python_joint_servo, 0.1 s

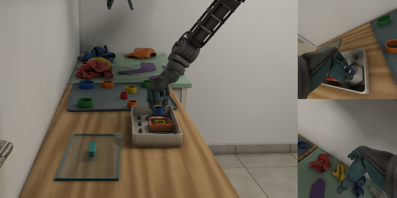R joints 47 86 -62 137 -135 61 -118, 432 -299 349, 1 1 -100, 100 0 1, 96, tips 15 -12 123, 21 106 124, 4 106 125, -13 107 122. L joints -13 79 -44 99 -5 -31 110, 332 530 49, -2 -1 -100, -89 -45 2, 14, tips 15 -25 124, 15 -62 125, 7 -45 63, -10 -43 56. Torso joints 545. Base. Camera 508 1805 447, -11 -96 -27, -99 11 2
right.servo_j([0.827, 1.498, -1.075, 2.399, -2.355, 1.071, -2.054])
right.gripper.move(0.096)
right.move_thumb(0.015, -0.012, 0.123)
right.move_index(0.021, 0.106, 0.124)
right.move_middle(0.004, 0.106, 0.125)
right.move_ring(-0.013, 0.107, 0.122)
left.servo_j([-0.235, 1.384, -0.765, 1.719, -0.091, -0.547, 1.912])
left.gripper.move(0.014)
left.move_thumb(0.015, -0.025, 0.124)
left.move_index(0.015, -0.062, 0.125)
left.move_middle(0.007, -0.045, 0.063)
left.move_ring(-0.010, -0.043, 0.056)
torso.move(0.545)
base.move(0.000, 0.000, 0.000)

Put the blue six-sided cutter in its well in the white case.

left.servo_j([-0.225, 1.332, -0.767, 1.672, -0.111, -0.537, 1.893])
left.gripper.move(0.000)
left.move_thumb(0.017, -0.044, 0.119)
left.move_index(0.018, -0.045, 0.119)
